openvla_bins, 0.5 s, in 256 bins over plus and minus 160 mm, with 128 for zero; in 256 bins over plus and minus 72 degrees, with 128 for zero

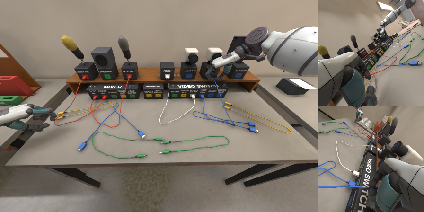R 333 -160 656, -4 65 76, -98 -15 8, 0, tips 24 46 133, 28 67 136, 9 55 86. L -510 77 505, 39 39 83, -68 73 -2, 9, tips 24 -37 133, 26 -79 136, 8 -54 93. Base. Head 0 45. Camera 479, 0 -71 -71

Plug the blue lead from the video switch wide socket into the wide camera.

127 125 130 128 128 128 0 128 128 128 128 128 128 128 128 128 128 128 128 128 128 128 19 128 128 128 128 128 128 128 128 128 128 128 128 128 128
